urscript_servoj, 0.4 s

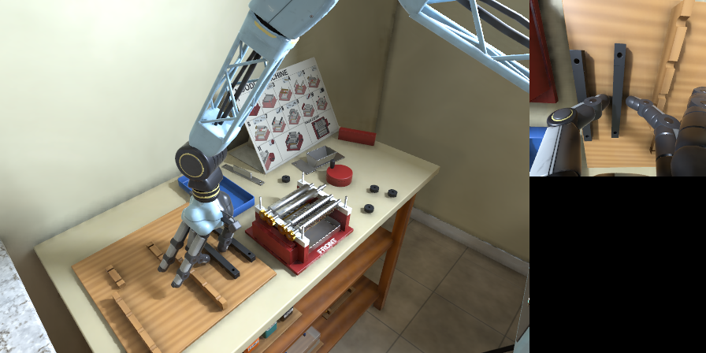R joints -13 56 3 93 -1 31 -65, 754 186 32, 1 3 -100, 17 98 3, 27, tips 0 -26 176, 30 122 159, 0 24 178, -30 122 160. Torso joints 647. Base. Camera 274 587 697, 50 -64 -59, -80 -60 -3
servoj([-0.2189, 0.9789, 0.0456, 1.6160, -0.0194, 0.5334, -1.1354])
rq_move(209)
set_thumb([0.000, -0.026, 0.176])
set_index([0.030, 0.122, 0.159])
set_middle([0.000, 0.024, 0.178])
set_ring([-0.030, 0.122, 0.160])
set_torso([0.647])
set_base([0.000, 0.000, 0.0000])

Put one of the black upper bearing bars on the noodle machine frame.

servoj([-0.2184, 0.9797, 0.0463, 1.6165, -0.0192, 0.5321, -1.1360])
rq_move(221)
set_thumb([0.000, -0.021, 0.176])
set_index([0.030, 0.124, 0.157])
set_middle([0.000, 0.019, 0.178])
set_ring([-0.030, 0.124, 0.157])
